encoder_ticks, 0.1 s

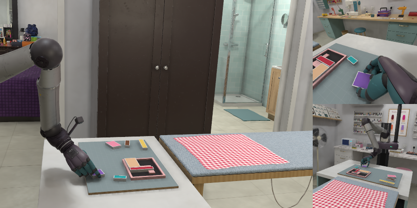R joints 45 69 31 122 33 -72 28, 482 -185 26, 64 -2 -77, -4 -100 0, 28, tips 15 16 124, 15 74 126, 6 43 71, -10 41 63, -21 39 58. Torso joints 760. Base. Camera 20 -1380 604, 50 84 -23, 86 -50 6
2563,2834,2402,3434,2427,1232,2372,28,15,16,124,15,74,126,6,43,71,-10,41,63,-21,39,58,760,0,0,2048

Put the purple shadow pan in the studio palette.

2563,2834,2402,3434,2427,1232,2372,13,16,23,123,16,67,125,6,43,69,-10,41,61,-20,39,55,760,0,0,2048
